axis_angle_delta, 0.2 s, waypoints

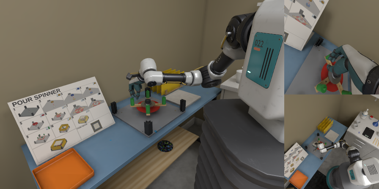R 391 -500 153, 2 -2 -100, 62 -79 3, 15, tips 15 32 124, 24 61 125, 6 62 125, -10 40 66, -21 39 59. Base. Camera 314 346 573, 4 -90 -44, -100 -2 -5

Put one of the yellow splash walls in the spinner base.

position: 0.0 0.1 0.0; rotation: -0.24 -0.07 -0.97 0.1; gripper: 1.3; thumb: 0.0 0.1 0.0; index: 0.0 -0.1 0.0; middle: 0.0 -0.1 0.0; ring: 0.0 0.0 -0.1; little: 0.0 0.1 -0.1
base: 0.0 -0.1 -0.3
